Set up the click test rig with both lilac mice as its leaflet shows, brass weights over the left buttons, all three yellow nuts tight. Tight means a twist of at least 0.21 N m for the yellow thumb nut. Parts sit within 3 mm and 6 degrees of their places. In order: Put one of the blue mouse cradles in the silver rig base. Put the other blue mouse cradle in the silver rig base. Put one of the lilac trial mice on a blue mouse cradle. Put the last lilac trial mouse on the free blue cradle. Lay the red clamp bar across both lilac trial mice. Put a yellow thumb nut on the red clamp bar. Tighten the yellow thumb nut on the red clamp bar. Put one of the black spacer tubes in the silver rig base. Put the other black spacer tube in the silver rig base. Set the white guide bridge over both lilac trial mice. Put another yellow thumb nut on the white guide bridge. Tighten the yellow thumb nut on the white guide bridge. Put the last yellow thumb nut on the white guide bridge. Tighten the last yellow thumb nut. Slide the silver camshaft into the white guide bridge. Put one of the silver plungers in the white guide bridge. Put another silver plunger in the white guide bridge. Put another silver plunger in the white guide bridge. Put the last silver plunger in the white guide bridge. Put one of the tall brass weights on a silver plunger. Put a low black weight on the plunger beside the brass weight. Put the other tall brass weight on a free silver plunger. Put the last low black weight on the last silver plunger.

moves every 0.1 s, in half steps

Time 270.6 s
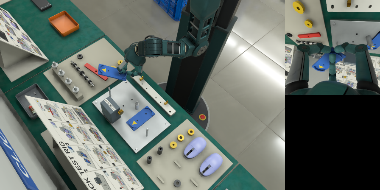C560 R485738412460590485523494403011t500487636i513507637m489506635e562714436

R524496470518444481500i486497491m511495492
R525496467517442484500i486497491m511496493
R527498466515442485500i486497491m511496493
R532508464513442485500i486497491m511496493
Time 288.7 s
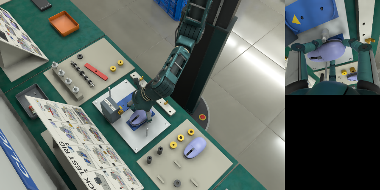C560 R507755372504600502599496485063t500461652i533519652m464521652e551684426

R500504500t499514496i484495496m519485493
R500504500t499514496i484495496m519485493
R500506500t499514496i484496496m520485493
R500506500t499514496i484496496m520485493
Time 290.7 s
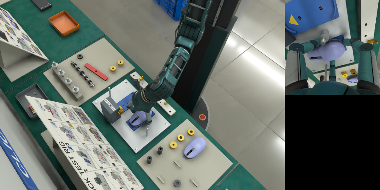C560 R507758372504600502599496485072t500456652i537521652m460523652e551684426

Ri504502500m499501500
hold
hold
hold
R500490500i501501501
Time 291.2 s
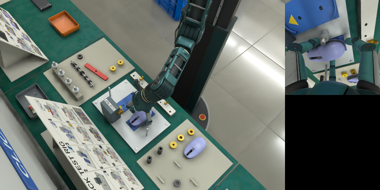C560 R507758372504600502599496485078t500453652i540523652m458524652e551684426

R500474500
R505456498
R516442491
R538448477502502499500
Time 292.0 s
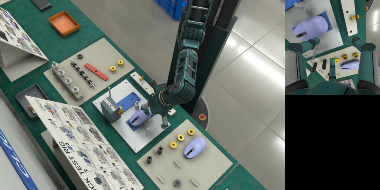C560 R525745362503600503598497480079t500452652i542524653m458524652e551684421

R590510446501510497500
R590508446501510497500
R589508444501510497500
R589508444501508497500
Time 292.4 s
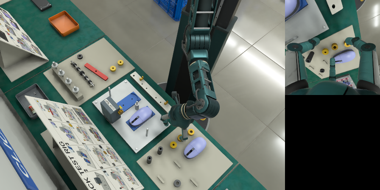C560 R544747350504600504596497472079t500452652i542524653m458524652e555682408

R588508446500508500500
R578506453500508500500
R562506462
R543504475501502497500
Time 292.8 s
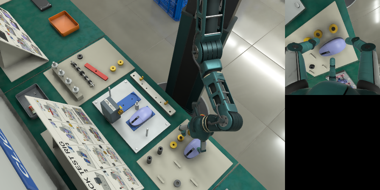C560 R561749339504600504595498468079t500452652i542524653m458524652e561676394

R526502484
R512500493
R504500498
hold
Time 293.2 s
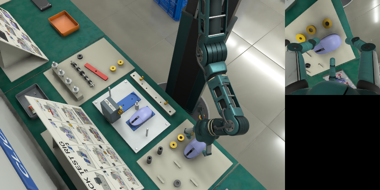C560 R565749337505600504594497467079t500452652i542524653m458524652e563674391

hold
hold
R500500500
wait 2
R500514500500502500500
R501530497
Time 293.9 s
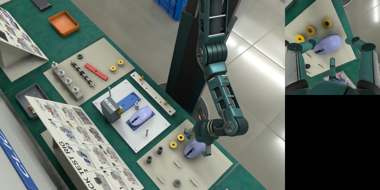C560 R565752337505600504594497466079t500452652i542524653m458524652e563674390

R501538497
R500538500
R500532500
R500524500
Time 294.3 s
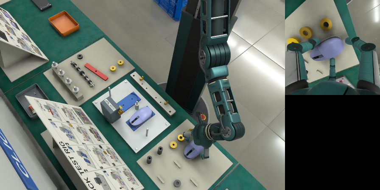C560 R565759337505600504594497466079t500452652i542524653m458524652e564672386

R500514500498500501500
R500506500
hold
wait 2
Rt500505500i496497500m505497500
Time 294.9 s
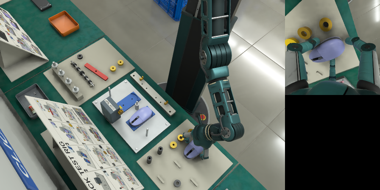C560 R565760337504600504594497466079t500453652i541524653m458524652e565671385

Rm509495500
Rt500505500i496497500m504498500
Rt500505500i495497500m504498500
Rt500499500i495497500m499500500
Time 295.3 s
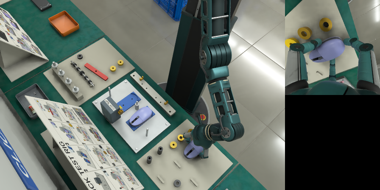C560 R565760337504600504594497466067t500458652i537521653m464521652e565671385

Rt500503500i495497499m505497499
Rt500509498i489494497m513492497
Rt500516496i483491494m520488494
R500498500t500516495i483490494m520488493
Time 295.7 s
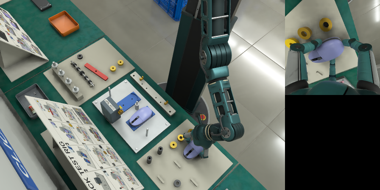C560 R565760337504600504594497466063t500459652i533519652m466520652e565671385

R500496500t500516496
R500490500t500515496
R500480500
R500472500m519488493
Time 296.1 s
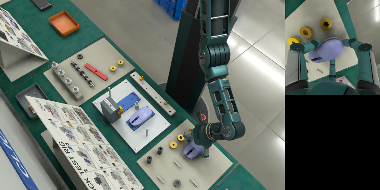C560 R565757337504600504594497466062t500459652i533519652m466520652e564672387

R500466500
R498468501i485491495m519488493
R500472500m519488493
R501482502m519487493
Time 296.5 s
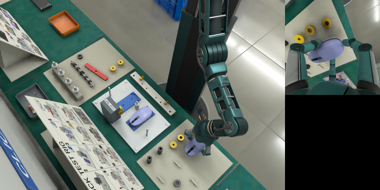C560 R565751337504600504594497466062t500459652i533519652m466520652e563674390

R500492500m518487493
Rm518487493
Rm518487493
Rm518487493
R500490500m518487493
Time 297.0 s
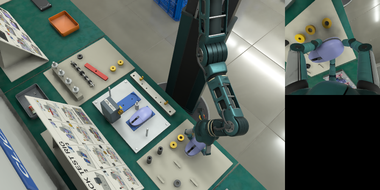C560 R565750337504600504594497466062t500459652i533519652m466520652e563674390

R500474500m518487493
R491460508491500500500m518486493
R476452519480500498500m518486493
R453456538478500499500m518486493
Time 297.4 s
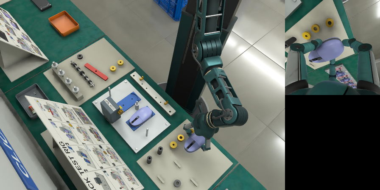C560 R562741339505600494594493467062t500459652i533519652m466520652e561678399

R434466553485500500500m518486493
R422478560495500502500m518486493
R417490560504500505500m517486493
R418498558511500504500m517485493
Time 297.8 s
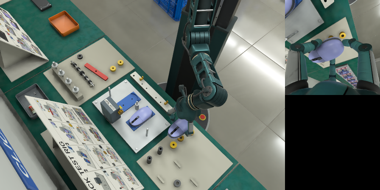C560 R545737352504600492594494467062t500459652i533519652m466520652e555683415

R418500558514500503500m517485493
R419502559512500501500m517485493
R418502562509500500500m517485493
R418502562507500501500m517485493
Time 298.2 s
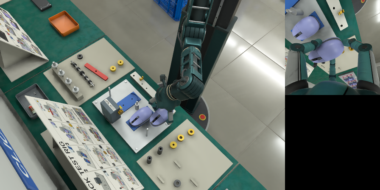C560 R527738365504600500594496467062t500459652i533519652m466520652e552684423

R417502560505500502500i485491496m517485494
R417502560504500500500m517485493
R417502560m517485493
R418504558m517484493
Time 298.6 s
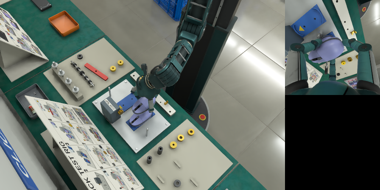C560 R509738379505600502594496467062t500459652i533519652m466520652e553685429

R419510559t500516496i486491496m517484493
R424524555m517484493
R435544546m517484493
R456556530m517484493
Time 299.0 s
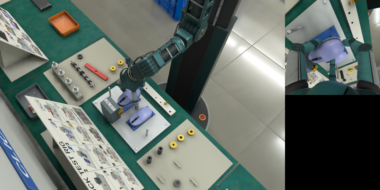C560 R493745390505600503594496467062t500459652i533519652m466520652e553685430

R480558513m517484493
R496548502m517484493
R501532497i486492496m517484493
R501516497m517484493
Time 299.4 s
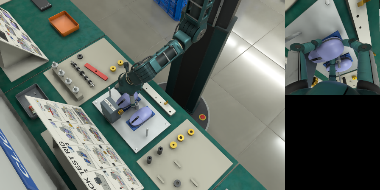C560 R492754391505600503594497467062t500459652i533519652m466520652e552685429

Rm517484493
Rm517483493
Ri487492496m517483493
Rm517483493
Rm517483493
Rm517483493
Rm517483493
Rm517483493
Rm517483493
Ri487492497m517483493
R498500501i488492497m517483493
R497502499502500499500m517482493
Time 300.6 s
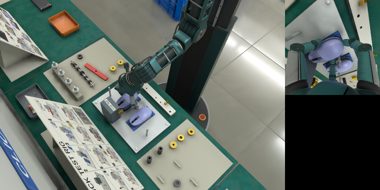C560 R492755391504600503594497467062t500459652i533519652m466520652e552685429

R497504497m517482493
R498504496m517482493
R499504498m517482493
R500506500m517482493
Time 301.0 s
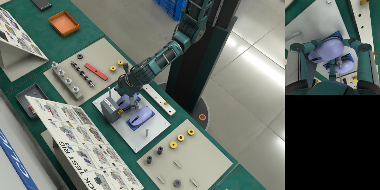C560 R492756390505600503594497467062t500459652i533519652m466520652e551685428

R501506502m517482493
R500506500i488493497m517482493
R500506500m517482493
R500504500m517482493
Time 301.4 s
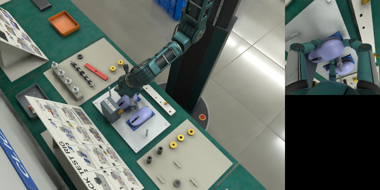C560 R492757390505600503594497467062t500459652i533519652m466520652e551685428

R500504500m517482493
Rt499516496m517482493
Rt499516496m516482493
Rt499516496i489493497m517482493
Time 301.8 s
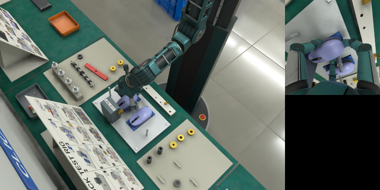C560 R492758390505600503594497467062t500459652i533519652m466520652e551685428

Rt499516496i489493497m517482493
Rt500508498i494496499m509491497
Rt500499500i499500500m500500501
Ri501500500m499500500
Rt500499500i501501500m499501500
Rt500499500i502501500m499501500
Rt500498500i502501500m498501500
Rt500496500i503502500m497502500
Rt500497500
Rt500499500i504502500
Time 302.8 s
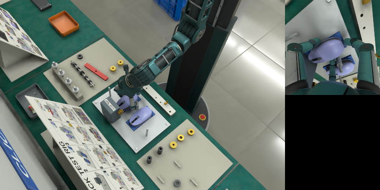C560 R492758390505600503594497467073t500454652i538522652m461522652e551685428

hold
Rm499501500
hold
R500496500
R500492500
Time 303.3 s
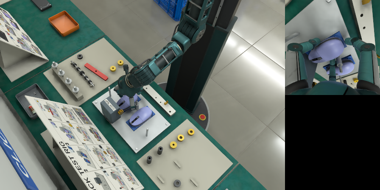C560 R492757390505600503594497467075t500454652i540523652m460523652e551685428

R500484500
R501470502
R500462500
R500462500
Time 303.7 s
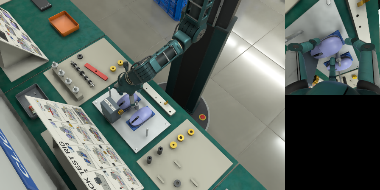C560 R492752391504600503594497467075t500454652i540523652m460523652e552685429

R500472500
R500486500
hold
hold
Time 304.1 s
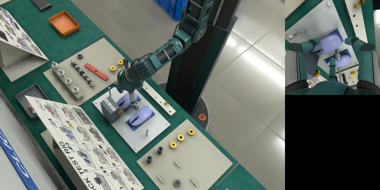C560 R492748391505600503594497467075t500454652i540523652m460523652e552685429

hold
R495484504t500505500i495497500m505497500
R486468513t500511500i490494500m510495500
R467464530500496500500t500511500i490494500m510494500
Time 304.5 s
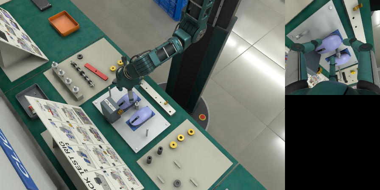C560 R489743392505600503594497467061t500461652i534519653m466519652e552685429

R448470547498494501500t500502500i497498500m503498500
R432482558498492501500t500506499i491495498m509495498
R422492567499490503500t500503500i497499500m502499500
R419500570500488504500t500505499i493496498m506496498
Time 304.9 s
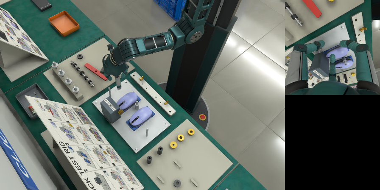C560 R474740406504600502596497474047t500467652i527516652m473516652e550684428

R420506572498488505500t500500501i501501501m499501501
R419508570498488505500
R419508570500488504500
R421512569499488503500
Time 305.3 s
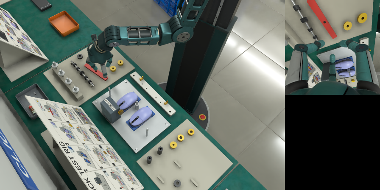C560 R457742421501600501598499483048t500467653i528516652m472516652e540684427

R428518564499490503500
R446528547499494503500
R470536526
R489532509
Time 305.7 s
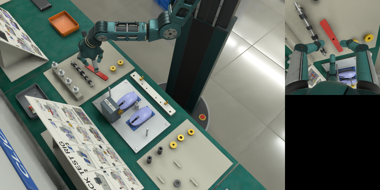C560 R446748430501600500599499486048t500467653i528516653m472516652e529681429

R498520501
R502510499
hold
hold
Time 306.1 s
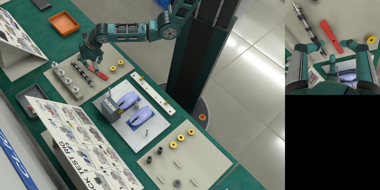C560 R447750430500600500599500486048t500467653i528516653m472516652e529681429

hold
hold
hold
hold
R500514500
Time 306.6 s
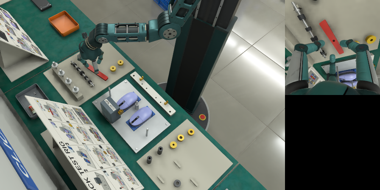C560 R446751430500600500599500486048t500467653i528516653m472516652e529681429

R500530500
R500538500
R497540499
R497532499
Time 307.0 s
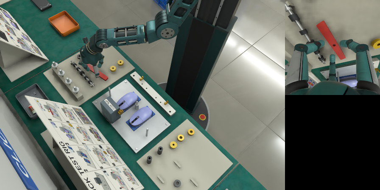C560 R446759430501600500599499486048t500467653i528516653m472516652e526680429

R500522500
R502514499
R500508500
hold
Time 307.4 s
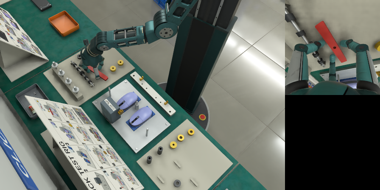C560 R446762430500600500599500486048t500467653i528516652m472516652e525680429

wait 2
Rt500505500i496498500m504498500
hold
Rt500505500i496497500m504498500
Rt500505500i496497500m504498500
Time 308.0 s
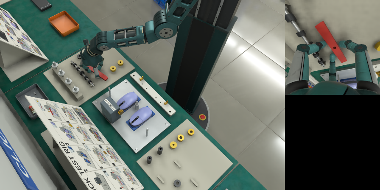C560 R446762430500600500599500486040t500472653i525514652m475514652e525680429

Rt500505500i496497500m504498500
Rt500505500i496497500m504498500
Rt500505500i496497500m504498500
Rt500500499i499500500m504497500
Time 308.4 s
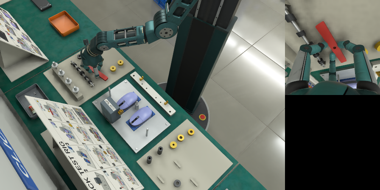C560 R446761430500600500599500486031t500477653i521512653m479512653e525680429

Rt500499500m505497500
Rm505497500
Rm506497499
Rt500501500i498499499m502499499
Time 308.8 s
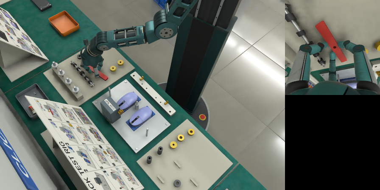C560 R446761430500600500599500486030t500476653i522513653m482510653e525680429

R501502502t500504498i494496497m506497497
Rt500508497i489494496m509495495
Rt500509496i487492494m512493494
hold
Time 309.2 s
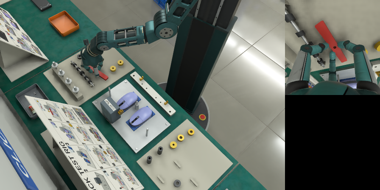C560 R446762430501600500599499486025t500481651i521512652m485509652e525680429

R500498500
R500496500
R500492500
R500486500
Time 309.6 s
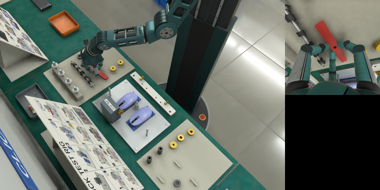C560 R446761430500600500599500486024t500482650i522512652m485509651e526680429

R500480500
R500476500
R499476498
R499478498
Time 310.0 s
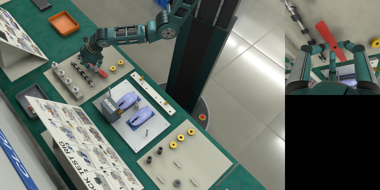C560 R446756430500600500599500486024t500482650i522512652m485508651e527681429

R500486500
R500494500
hold
hold
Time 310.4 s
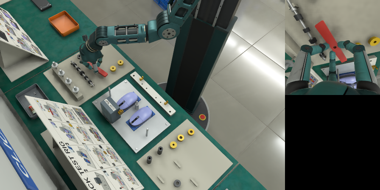C560 R446754430500600500599500486024t500482650i522512652m485508651e528681429

R505484496
R512466488
R529460472500502500500
R546460456502504499500
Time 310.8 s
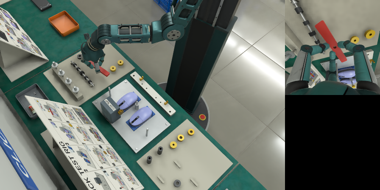C560 R451747426500600500599500485023t500482650i522512652m485508651e532682429

R559466441502506499500
R568474431501506497500
R573484427500508496500
R572488425500510496500
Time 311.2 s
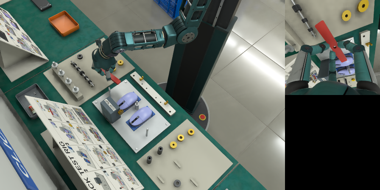C560 R466742411501600501598499480023t500482650i522512652m485508651e544684427

R572492425501510497500
R573494427501508497500
R575494426500508496500
R574492424500508496500
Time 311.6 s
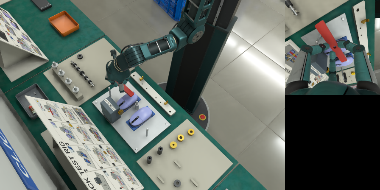C560 R482740395503600502596498473023t500482650i522512652m485508651e550684428

R573494427500508496500
R568498431500508496500
R556506443500506496500
R541514458
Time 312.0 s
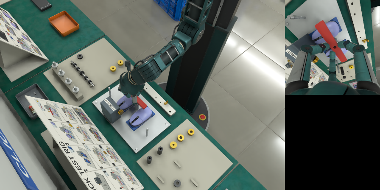C560 R495740381504600503595497468023t500482650i522512652m485508651e550684426

R522518475
R509516490
R501510497
hold
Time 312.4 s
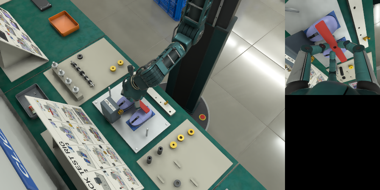C560 R497743379505600503595496469023t500482650i522512652m485508651e550684425

hold
hold
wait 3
R500502500
R500504500501500497500
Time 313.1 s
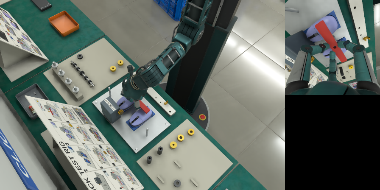C560 R497744379505600503595496469023t500482650i522512652m485508651e550684425

R500504500
R500504500
R500506500
R500508500
